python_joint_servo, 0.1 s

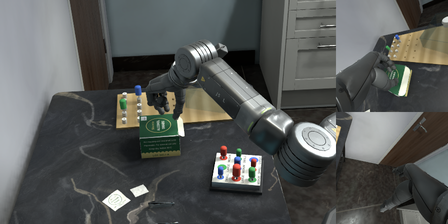R joints 152 39 -82 98 -90 98 -121, 565 -148 235, 0 0 -100, 100 0 0, 96, tips 15 -12 123, 21 106 124, 4 106 125, -13 107 122, -28 104 102. L joints 141 75 -93 96 96 -71 5, 598 396 97, 4 -2 -100, -95 31 -4, 24, tips 15 -27 124, 24 -66 125, 7 -67 125, -10 -40 66, -21 -39 60. Torso joints 41. Camera 63 1330 796, 42 -73 -55, -88 -47 -5
right.servo_j([2.647, 0.672, -1.431, 1.708, -1.563, 1.703, -2.106])
right.gripper.move(0.096)
right.move_thumb(0.015, -0.012, 0.123)
right.move_index(0.021, 0.106, 0.124)
right.move_middle(0.004, 0.106, 0.125)
right.move_ring(-0.013, 0.107, 0.122)
right.move_little(-0.028, 0.104, 0.102)
left.servo_j([2.457, 1.308, -1.625, 1.676, 1.679, -1.243, 0.080])
left.gripper.move(0.024)
left.move_thumb(0.015, -0.027, 0.124)
left.move_index(0.024, -0.066, 0.125)
left.move_middle(0.007, -0.067, 0.125)
left.move_ring(-0.010, -0.040, 0.066)
left.move_little(-0.021, -0.039, 0.060)
torso.move(0.041)

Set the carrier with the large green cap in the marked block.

right.servo_j([2.650, 0.671, -1.430, 1.707, -1.562, 1.705, -2.106])
left.servo_j([2.400, 1.151, -1.619, 1.507, 1.668, -1.190, 0.064])
left.move_little(-0.021, -0.039, 0.059)
